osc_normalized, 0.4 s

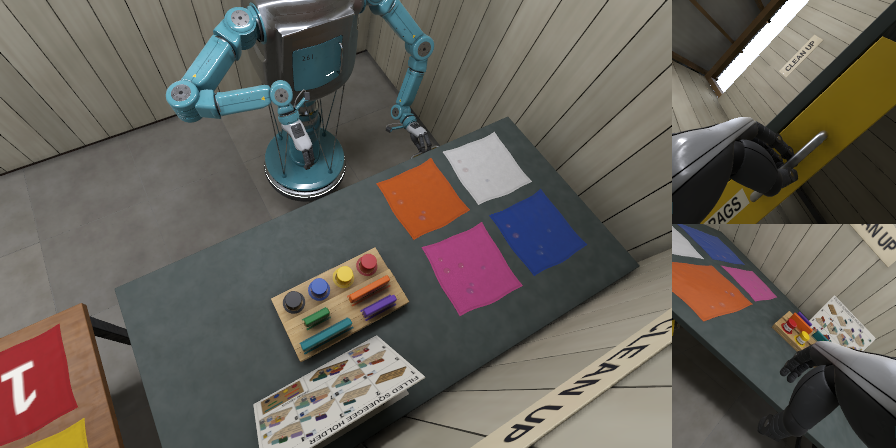R 450 -216 973, 0 0 -100, 100 0 0, 64, tips 15 8 125, 21 87 125, 4 87 125. L 501 335 710, 82 1 -57, -57 -1 -82, 0, tips 16 -39 123, 26 -53 124, 5 -54 124. Base. Camera 1116 -522 2016, -34 24 -91, 48 88 6

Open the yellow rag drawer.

[0.000, 0.000, 0.000, 0.000, 0.000, 0.000, -0.34, 0.000, 0.000, 0.000, 0.000, 0.000, 0.000, 0.000, 0.000, 0.000, -0.178, 0.001, 0.000, 0.000, 0.000, 0.000, 1.00, 0.000, 0.000, 0.000, 0.000, 0.000, 0.000, 0.000, 0.000, 0.000, 0.000, 0.000, 0.000]
